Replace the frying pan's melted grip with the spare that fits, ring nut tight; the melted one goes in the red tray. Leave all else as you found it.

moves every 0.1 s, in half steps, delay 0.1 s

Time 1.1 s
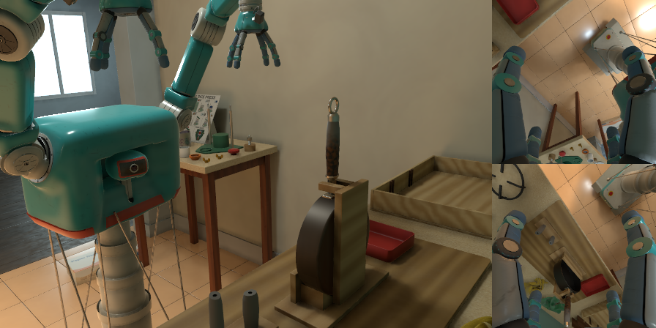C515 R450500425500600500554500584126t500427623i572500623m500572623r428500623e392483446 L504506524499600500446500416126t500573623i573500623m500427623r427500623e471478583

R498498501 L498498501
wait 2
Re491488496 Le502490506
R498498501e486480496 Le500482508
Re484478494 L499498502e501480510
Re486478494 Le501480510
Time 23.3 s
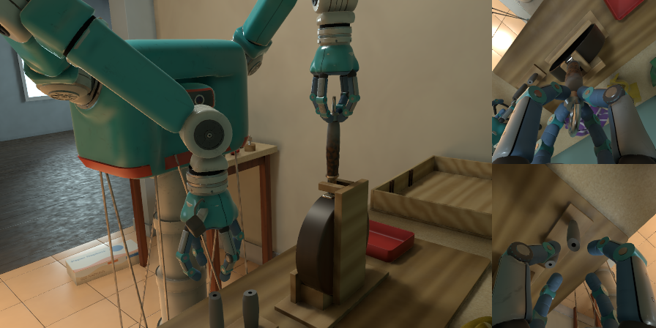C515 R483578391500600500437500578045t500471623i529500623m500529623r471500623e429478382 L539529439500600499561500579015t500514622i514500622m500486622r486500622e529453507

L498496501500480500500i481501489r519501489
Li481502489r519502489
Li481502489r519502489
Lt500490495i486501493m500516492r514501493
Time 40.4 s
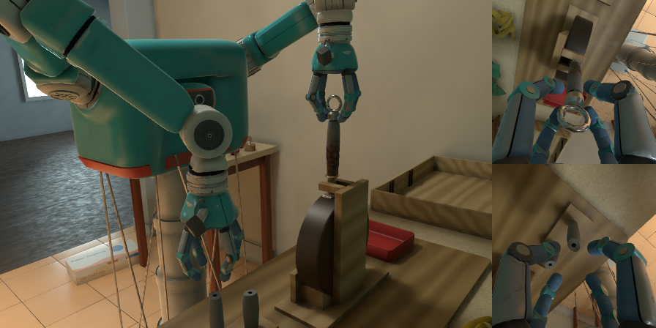C515 R483578391500600500437500578045t500471623i529500623m500529623r471500623e429478382 L540529439500600500404500472035t500524623i524500623m500476623r476500623e550472510

L498496501499604498500
L498496501499602498500e503510497
L498498501502602499500
L499498502502596499500
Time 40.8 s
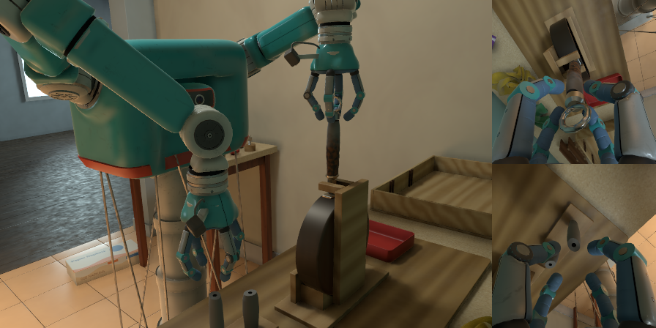C515 R483578391500600500437500578045t500471623i529500623m500529623r471500623e429478382 L540529439500600499412500548035t500524623i524500623m500476623r476500623e552475510

L499498502500560500500
L499498502500522500500
hold
hold
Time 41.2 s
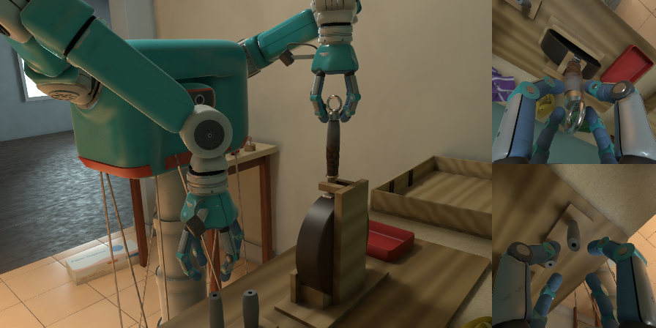C515 R483578391500600500437500578045t500471623i529500623m500529623r471500623e429478382 L540529439500600500443500582035t500524623i524500623m500476623r476500623e553478510

L498494501500496500500t500495500i496500500m500504500r504500500
L498494501500494500500i495500500m500509500r505500500
L496494501500494500500t500494500i495500500m500504500r505500500
L496496501498494499500t500495500i494500500m500505500r505500500
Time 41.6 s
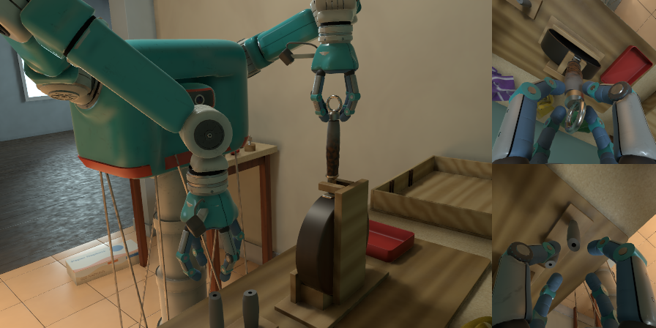C515 R483578391500600500437500578045t500471623i529500623m500529623r471500623e429478382 L540529439500600500442500581028t500521623i522500623m500479623r479500623e552477509

L498498501498492499500t500495500i495500500m500504500r505500500
L501498502500488500500t500493497i490500496m500510496r510500496
L499496502500470500500t500486492i481500489m500520489r520500489
L498496501500450500500t500488493i484500490m500518490r517500490
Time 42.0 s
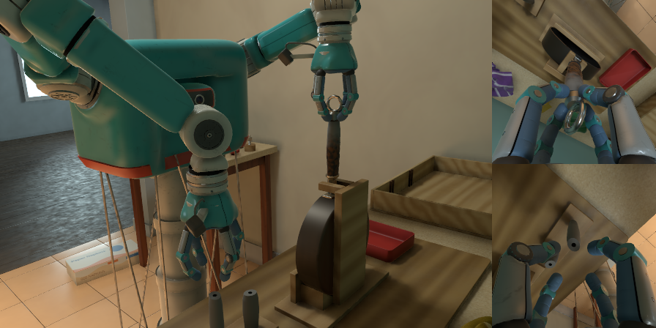C515 R483578391500600500437500578045t500471623i529500623m500529623r471500623e429478382 L540529439500600500437500577018t500516623i515500623m500484623r484500623e553477510

L498496501500426500500t500491495i487500493m500514493r514500493e492484502
L499494502500408500500i488500494r513500493
L499494502498400501500i489500494
L498494501498398501500i488500494
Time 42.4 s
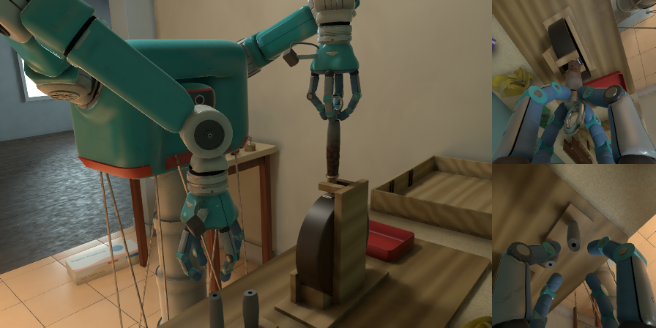C515 R483578391500600500437500578045t500471623i529500623m500529623r471500623e429478382 L540529439500600500406500535016t500515622i514500622m500485622r485500622e551474510

L498494501498396501500
L498496501500396500500
L497496503500398500500e490480501
L497496503498398501500
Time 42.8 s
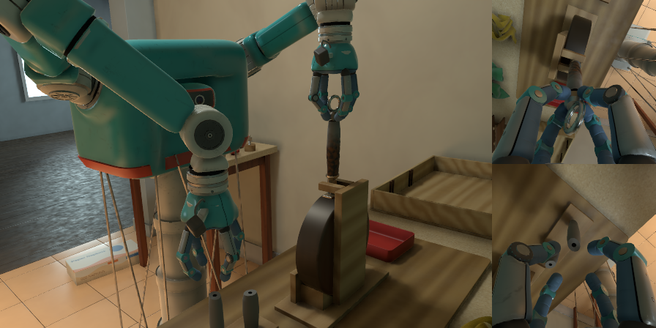C515 R483578391500600500437500578045t500471623i529500623m500529623r471500623e429478382 L540529439500600500409500458016t500515622i514500622m500485622r485500622e550472510

L498494501498398501500
L498494501500398500500
L498496501500396500500
L496496501498396501500e484478501
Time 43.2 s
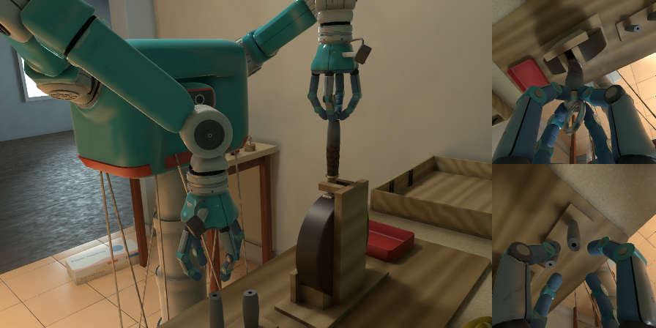C515 R483578391500600500437500578045t500471623i529500623m500529623r471500623e429478382 L540529439500600500464500407016t500515622i514500622m500485622r485500622e548468510

L497496503498398501500
L498496501500398500500
L498496501500398500500
L498496501498398501500
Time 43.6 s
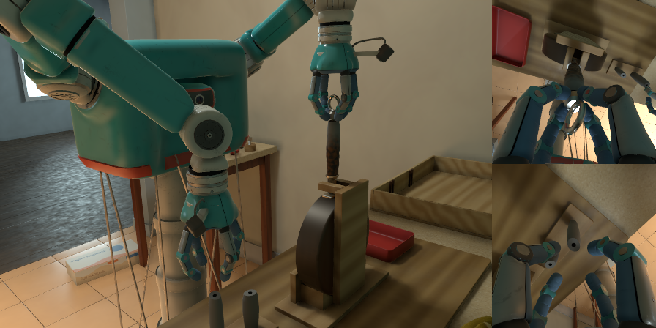C515 R483578391500600500437500578045t500471623i529500623m500529623r471500623e429478382 L540529439500600500540500408016t500515622i514500622m500485622r485500622e544464510

L498496501498398501500
L498496501500396500500e476480496
L498496501500396500500
L498496501498398501500
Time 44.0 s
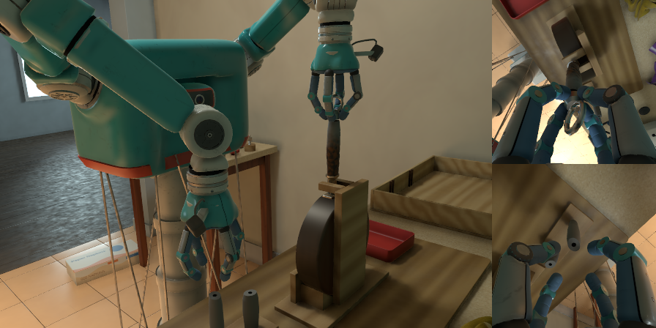C515 R483578391500600500437500578045t500471623i529500623m500529623r471500623e429478382 L540529439500600500593500463016t500515622i514500622m500485622r485500622e540460509

L498496501498398501500t500490494i486501492m500516491r515501492
L498496501500398500500t500490495i487501493m500515492r514501493
L498496501500398500500t500491495i488501494m500514493r513501493
L498496501498396501500i487501493r514501493e467482493
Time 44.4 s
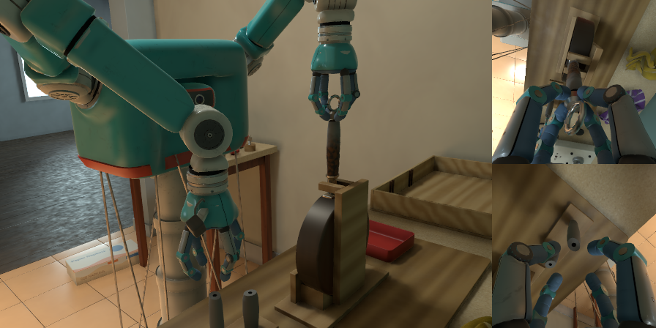C515 R483578391500600500437500578045t500471623i529500623m500529623r471500623e429478382 L539529439500600500592500539016t500515622i514500622m500486622r485500622e535456509

L500496500498396501500t500489494i485501492m500517491r516501491
L499494502500404500500t500487493i483501490m500519489r518501490
L499488502500442500500t500485492i480501488m500521487r521501488
L499482502500480500500i481501488r521501488
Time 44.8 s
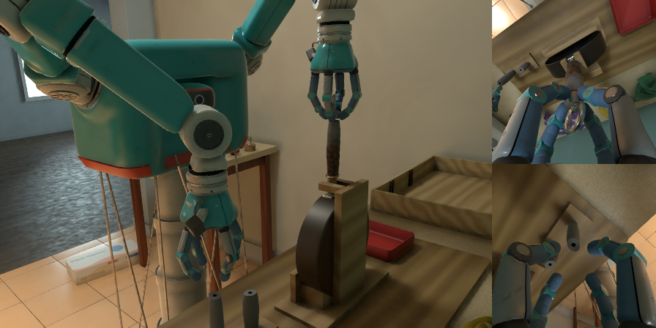C515 R483578391500600500437500578045t500471623i529500623m500529623r471500623e429478382 L539528439500600500539500592015t500514622i514500622m500486622r485500622e528452507

L499484502t500491495i488501494m500515492r514501493
Li488501494m500514492r513501493
Li488501494r514501493
Li488501494r514501493
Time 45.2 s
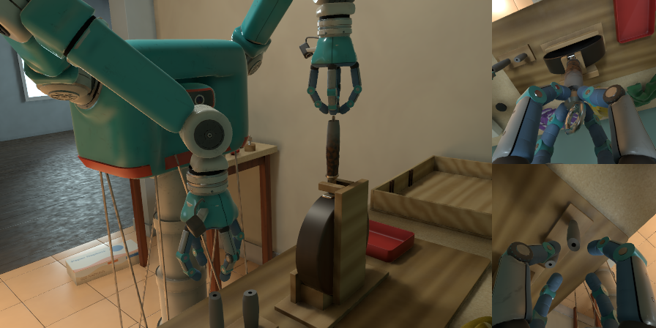C515 R483578391500600500437500578045t500471623i529500623m500529623r471500623e429478382 L539526439500600500531500595015t500515622i514500622m500486622r485500622e527451508

L499494502t500490495i488501494r514501493
L498478509501504502500i487501493r514501492
L495462518501508502500
L488472547500518500500i487501493r514501492
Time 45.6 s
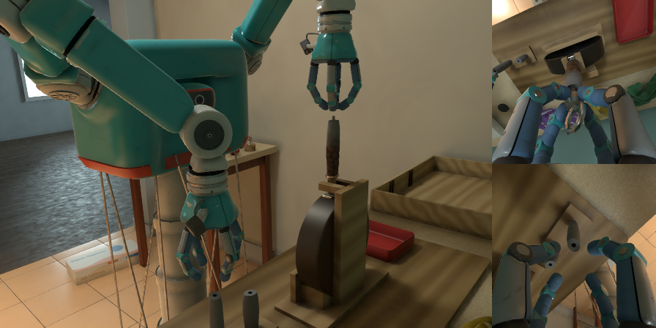C515 R483578390500600500437500578045t500471623i529500623m500529623r471500623e429478382 L539523440500600500533500594016t500515622i514500622m500486622r485500622e528451508

L483494578500530500500i487501493m500515492r514501492
L482504590500536500500i487501493r514501492
L482508590500536500500i487501493r514501492
L483518580502538499500i487501493r515501493
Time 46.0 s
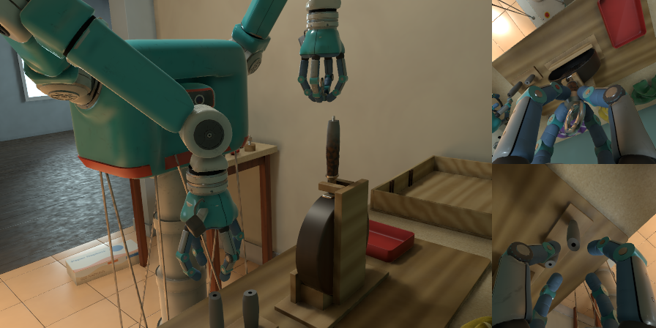C515 R483578391500600500437500578045t500471623i529500623m500529623r471500623e429478382 L536522456500600500553501585016t500515622i514500622m500486622r485500622e530442521

L484528569502538499500i487501493r515501493
L487540558500536500500i487501493r515501493
L490552546500536500500i487502493r515502492
L492566531502538499500i487502493r515502492
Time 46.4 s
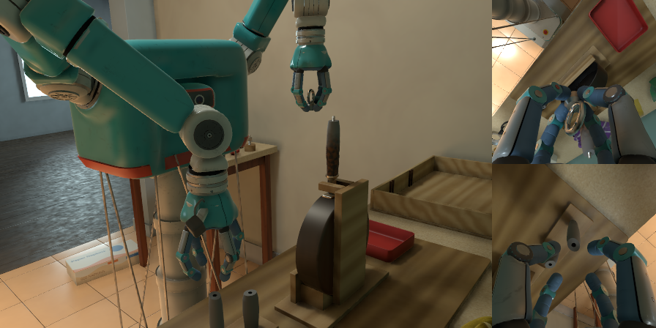C515 R483578391500600500437500578045t500471623i529500623m500529623r471500623e429478382 L533530470500600499575501566016t500515622i514500622m500486622r485500622e534438532

L495578520502538499500i487502493r514502492
L498588509500536500500i488502493r514502492
L499594502500536500500i488502494r514502493
L499596502500536500500i488502494r514502493
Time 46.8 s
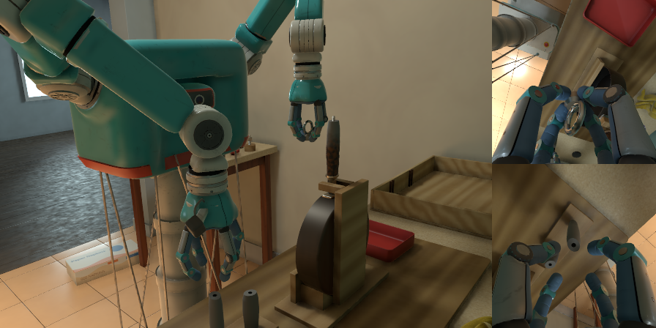C515 R483578391500600500437500578045t500471623i529500623m500529623r471500623e429478382 L532549474500600500591500542015t500515622i514500622m500486622r485500622e539444527

L498596501500536500500t500489494i486502492m500516491r515502491
L498596501500538500500t500487493i484502491m500518490r518502490
L498596501500538500500t500486492i482502489m500520488r520502488
L501594502499536498500t500485491i480502488m500522486r521502487
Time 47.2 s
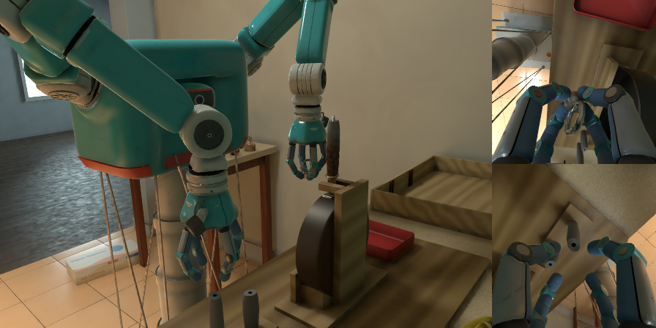C515 R483578391500600500437500578045t500471623i529500623m500529623r471500623e429478382 L532571474499600501599501514015t500514622i514500622m500486622r485500622e543456515

L500594500498536499500i480502488r521502487
L498594501498536501500i480502488r521502487
L498596501500536500500t500485491i480502488m500523486r522502487
L498594501500538500500t500484491i479502487m500523485r522502486e507584467
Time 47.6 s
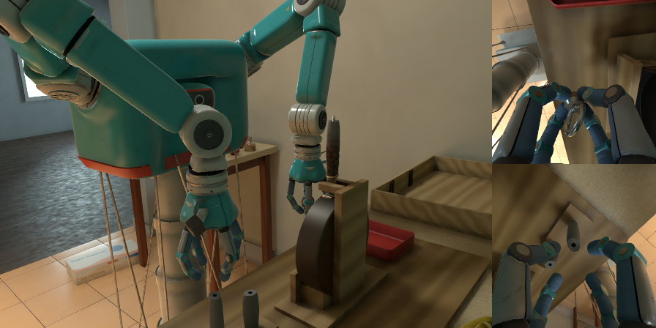C515 R483578391500600500437500578045t500471623i529500623m500529623r471500623e429478382 L532593474499600500599501487015t500514622i514500621m500486622r485500622e543471504

L498588501500536500500i479502487r523502486e523588485
L499576502499526498500i479502487r523502485e531586499
L498560501498516499500t500489494i486502493m500516491r516502492e529572508
L500544500t500490494i487502493r515502492e524556512
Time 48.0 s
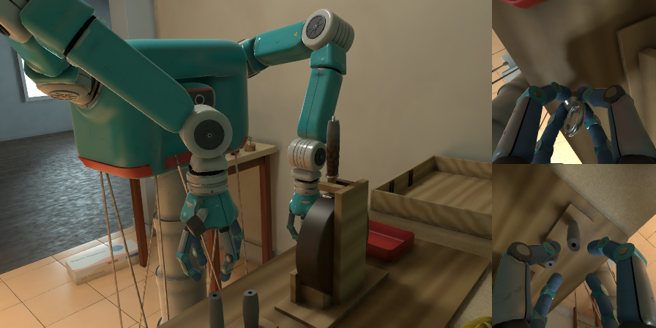C515 R483578391500600500437500578045t500471623i529500623m500529623r471500623e429478382 L532612474500600501593501464015t500514622i514500621m500486622r485500622e547490500

L500532500i487502493r515502492e523548514
L500522500500500500500i486502493r515502492e518536513
L500516500t500489494i486502492r516502491e509526508
L499508502t500488494i485502492m500517491r517502491e503512503
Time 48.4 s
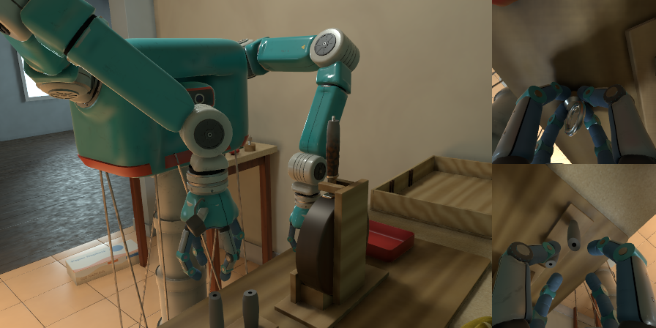C515 R483578391500600500437500578045t500471623i529500623m500529623r471500623e429477382 L532619474499600500593501462015t500514622i514500622m500486622r485500622e552501503

Lt500487493i481500489m500520489r519500489e500506500
Lt500484491i478500486m500523486r523500486
Lt500483490i476500484m500525484r525500484
Lt500486492i480500488m500521488r520500488
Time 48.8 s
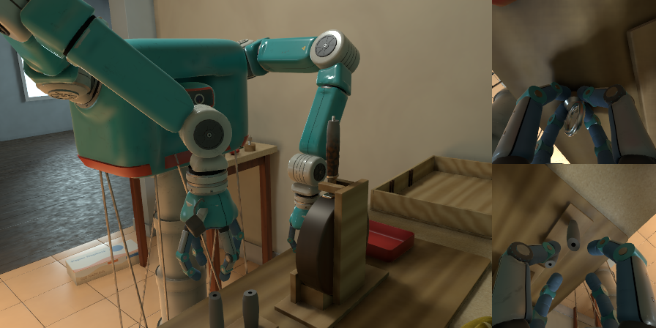C515 R483578391500600500437500578045t500471623i529500623m500529623r471500623e429477382 L532619474500600500593500462015t500514622i514500621m500486622r485500622e553502503

L498500501t500495498i493500497m500507497r507500497e505508505
L498496501t500501500i501500500m500499500r499500500e509508508
Lt500503500i502500500m500498500r498500500e506502507
L499496502t500503500i503500500m500497500r497500500
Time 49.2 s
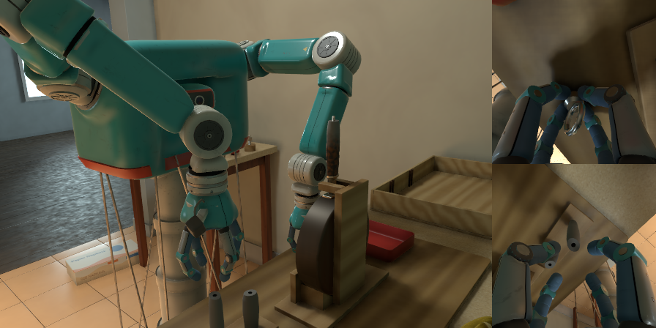C515 R483578391500600500437500578045t500471623i529500623m500529623r471500623e428478382 L532619474500600500593500462018t500516622i515500622m500484622r484500622e554503504

Lt500504500i504500500m500496500r496500500
L499494502t500511501i512500501m500489501r489500501
L500472500m500489501e512488513
L500448500t500508501i509500501r492500501
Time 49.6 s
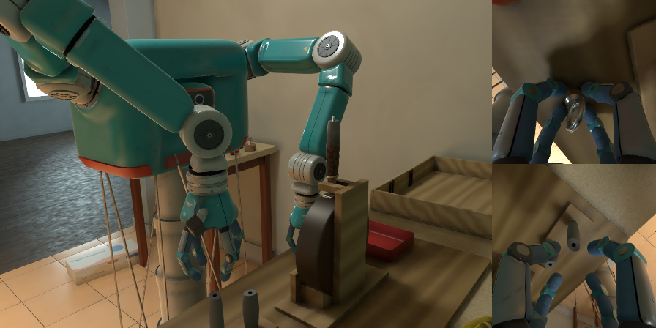C515 R483578391500600500437500578045t500471623i529500623m500529623r471500623e429478382 L532618474500600500593501462032t500524623i522500622m500478623r477500623e554503505

L499428502
L499414502500498500500m500498500r498500500
L498404501500494500500
L498396501500492500500i501500500m500499500r499500500
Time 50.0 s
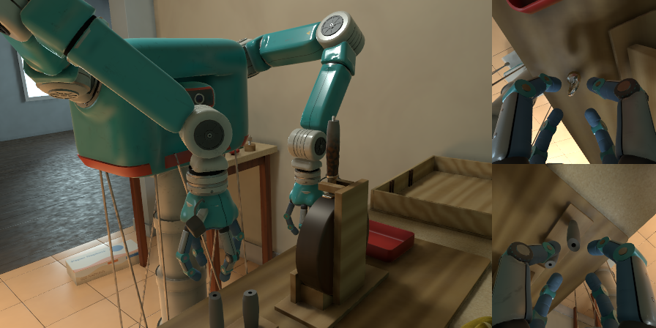C515 R483578390500600500437500578045t500471623i529500623m500529623r471500623e429477382 L532601474500600500593500464044t500529623i528500623m500472623r472500623e557492509

L499392502500492500500
L499392502502490499500e496424538
L499394502502490499500e493428540
L498394501500490500500
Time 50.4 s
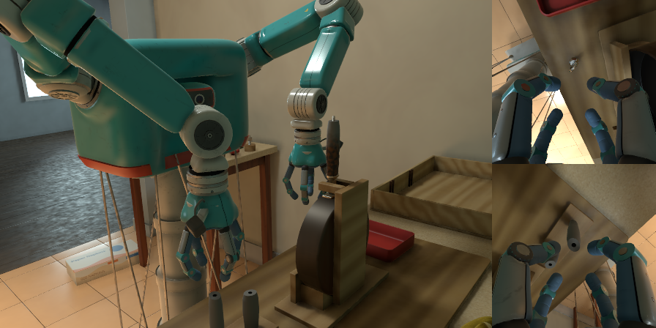C515 R483578391500600500437500578045t500471623i529500623m500529623r471500623e429478382 L532578474500600500595500470044t500529623i529500623m500471623r471500623e557475517

L498392501500490500500
L499392502501490502500
L499392502501490502500
L498394501500492500500
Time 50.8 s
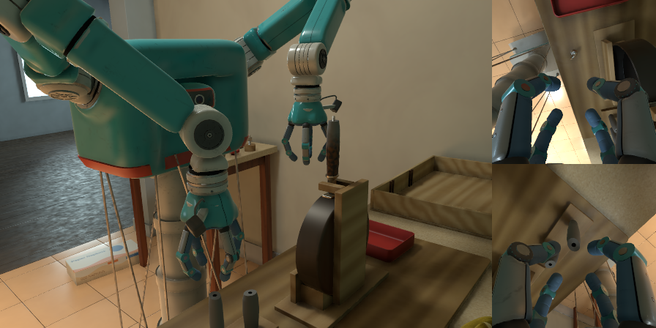C515 R483578391500600500437500578045t500471623i529500623m500529623r471500623e429478382 L532555474499600500597501478045t500529623i529500623m500471623r471500623e556461527

L500394494502490499500
L502396485502488499500
R498502501499490498500 L506408463500488500500
R498506501499480498500 L512424438500486500500
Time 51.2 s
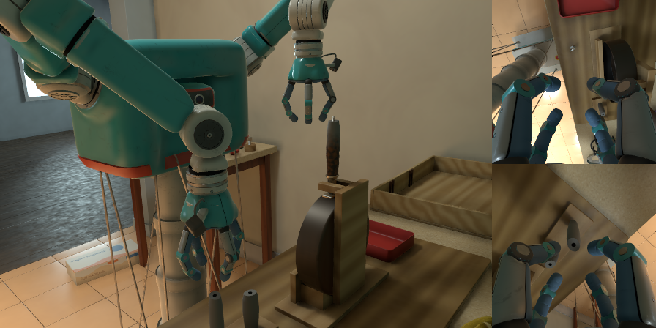C515 R483578391500600500437500577045t500471623i529500623m500529623r471500623e429478382 L533532471500600500599500485045t500529623i529500623m500471623r471500623e553452535

R499508498500474500500 L516444416500486500500
R499510498500472500500 L517462406500486500500
R499510498500470500500 L517482408500488500500
R498510501500472500500 L518494416499490498500
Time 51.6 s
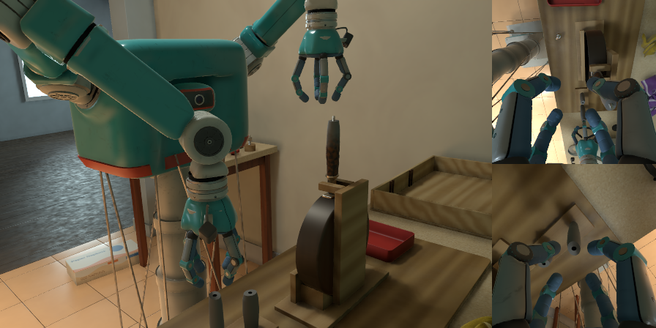C515 R483580390500600500422500563045t500471623i529500623m500529623r471500623e429480382 L537521453499600501600501496045t500529623i529500623m500471623r471500623e547453525

R498508501500474500500 L514500432498492499500
R498506501500478500500 L509504450498494501500
R498502501500488500500 L503502474
L500498494
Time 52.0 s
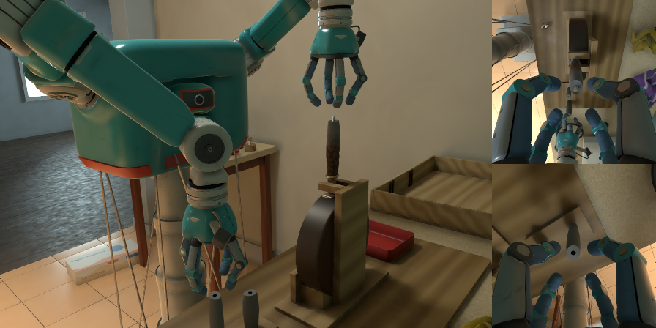C515 R483583390500600500412500548045t500471623i529500623m500529623r471500623e429482381 L540522439499600501600501501045t500529623i529500623m500471623r471500623e542460511

R499496502
hold
R499500502 L498500501
R501518502499500498500e511508501 L498514501499498498500
